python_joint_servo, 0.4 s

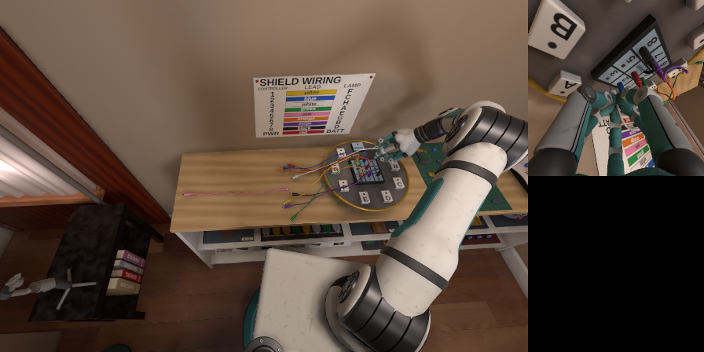R joints 28 59 69 33 73 -138, 652 -165 121, 1 58 -81, -7 81 58, 6, tips 0 -11 142, 10 -4 142, 7 8 142, -7 8 143, -10 -3 142. Torso joints 732. Base. Camera 11 196 865, 52 9 -85, 16 -99 0
arm.servo_j([0.486, 1.036, 1.199, 0.573, 1.273, -2.400])
arm.gripper.move(0.006)
arm.move_thumb(0.000, -0.011, 0.142)
arm.move_index(0.010, -0.004, 0.142)
arm.move_middle(0.007, 0.008, 0.142)
arm.move_ring(-0.007, 0.008, 0.143)
arm.move_little(-0.010, -0.003, 0.142)
torso.move(0.732)
base.move(0.000, 0.000, 0.000)

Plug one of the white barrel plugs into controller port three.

arm.servo_j([0.484, 1.033, 1.205, 0.574, 1.269, -2.399])
arm.gripper.move(0.008)
arm.move_thumb(0.000, 0.006, 0.130)
arm.move_index(-0.015, 0.005, 0.122)
arm.move_middle(-0.009, -0.012, 0.122)
arm.move_ring(0.010, -0.013, 0.122)
arm.move_little(0.015, 0.005, 0.122)
